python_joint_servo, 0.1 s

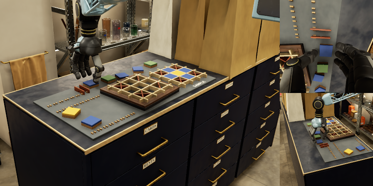R joints -44 100 -71 68 93 67 -23, 853 163 60, 3 0 -100, 100 -6 3, 56, tips 0 -40 176, 30 39 178, 0 39 178, -30 39 178. Torso joints 863. Base. Camera -117 997 574, 58 -70 -42, -76 -65 2
arm.servo_j([-0.773, 1.739, -1.238, 1.192, 1.625, 1.170, -0.405])
arm.gripper.move(0.056)
arm.move_thumb(0.000, -0.040, 0.176)
arm.move_index(0.030, 0.039, 0.178)
arm.move_middle(0.000, 0.039, 0.178)
arm.move_ring(-0.030, 0.039, 0.178)
torso.move(0.863)
base.move(0.000, 0.000, 0.000)

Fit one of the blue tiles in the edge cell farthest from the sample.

arm.servo_j([-0.771, 1.741, -1.236, 1.190, 1.627, 1.166, -0.406])
arm.move_index(0.030, 0.040, 0.179)
arm.move_middle(0.000, 0.038, 0.178)
